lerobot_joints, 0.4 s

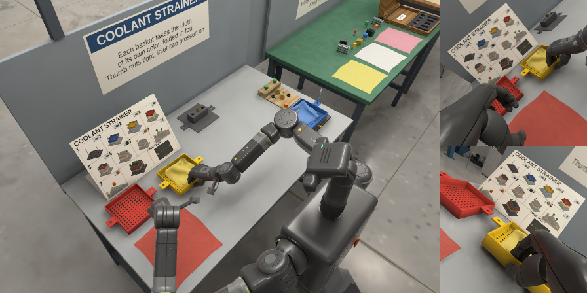R joints 97 12 -113 96 29 -57 102, 554 73 32, 27 16 -95, 93 23 31, 0, tips 17 43 123, 21 56 125, 3 52 124, -12 48 121, -28 51 109. L joints 60 70 -37 121 76 -79 31, 442 287 162, -2 -9 -100, -97 25 0, 42, tips 15 -18 124, 24 -75 125, 6 -76 125, -10 -41 66, -21 -39 60. Torso joints 270. Base. Camera -79 569 1188, 46 -48 -75, -72 -69 0
{"right_j1.pos": 96.8, "right_j2.pos": 12.0, "right_j3.pos": -113.0, "right_j4.pos": 95.7, "right_j5.pos": 29.3, "right_j6.pos": -56.7, "right_j7.pos": 101.6, "right_grip.pos": 0, "right_thumb_x.pos": 17.1, "right_thumb_y.pos": 42.5, "right_thumb_z.pos": 122.6, "right_index_x.pos": 21.1, "right_index_y.pos": 56.2, "right_index_z.pos": 125.4, "right_middle_x.pos": 3.3, "right_middle_y.pos": 51.7, "right_middle_z.pos": 124.0, "right_ring_x.pos": -11.6, "right_ring_y.pos": 48.3, "right_ring_z.pos": 120.9, "right_little_x.pos": -27.7, "right_little_y.pos": 51.2, "right_little_z.pos": 109.4, "left_j1.pos": 60.3, "left_j2.pos": 70.2, "left_j3.pos": -37.5, "left_j4.pos": 120.6, "left_j5.pos": 76.3, "left_j6.pos": -78.8, "left_j7.pos": 31.4, "left_grip.pos": 44, "left_thumb_x.pos": 14.6, "left_thumb_y.pos": -18.4, "left_thumb_z.pos": 124.2, "left_index_x.pos": 23.6, "left_index_y.pos": -75.4, "left_index_z.pos": 125.4, "left_middle_x.pos": 6.1, "left_middle_y.pos": -75.6, "left_middle_z.pos": 125.3, "left_ring_x.pos": -9.6, "left_ring_y.pos": -40.7, "left_ring_z.pos": 65.8, "left_little_x.pos": -21.5, "left_little_y.pos": -38.7, "left_little_z.pos": 59.7, "t1.pos": 270.0, "forward.pos": 0.0, "left.pos": 0.0, "turn_left.pos": 0.0}

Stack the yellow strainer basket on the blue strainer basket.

{"right_j1.pos": 99.0, "right_j2.pos": 12.9, "right_j3.pos": -111.5, "right_j4.pos": 97.7, "right_j5.pos": 31.7, "right_j6.pos": -58.0, "right_j7.pos": 100.1, "right_grip.pos": 0, "right_thumb_x.pos": 23.1, "right_thumb_y.pos": 87.1, "right_thumb_z.pos": 90.8, "right_index_x.pos": 18.5, "right_index_y.pos": 23.6, "right_index_z.pos": 106.2, "right_middle_x.pos": 5.3, "right_middle_y.pos": 37.7, "right_middle_z.pos": 115.4, "right_ring_x.pos": -10.7, "right_ring_y.pos": 42.2, "right_ring_z.pos": 117.5, "right_little_x.pos": -27.6, "right_little_y.pos": 51.2, "right_little_z.pos": 109.4, "left_j1.pos": 60.3, "left_j2.pos": 70.2, "left_j3.pos": -37.5, "left_j4.pos": 120.6, "left_j5.pos": 76.3, "left_j6.pos": -78.8, "left_j7.pos": 31.4, "left_grip.pos": 44, "left_thumb_x.pos": 14.8, "left_thumb_y.pos": -18.2, "left_thumb_z.pos": 124.2, "left_index_x.pos": 23.5, "left_index_y.pos": -75.4, "left_index_z.pos": 125.4, "left_middle_x.pos": 6.1, "left_middle_y.pos": -75.6, "left_middle_z.pos": 125.2, "left_ring_x.pos": -9.7, "left_ring_y.pos": -40.7, "left_ring_z.pos": 65.9, "left_little_x.pos": -21.0, "left_little_y.pos": -38.8, "left_little_z.pos": 59.1, "t1.pos": 270.0, "forward.pos": 0.0, "left.pos": 0.0, "turn_left.pos": 0.0}
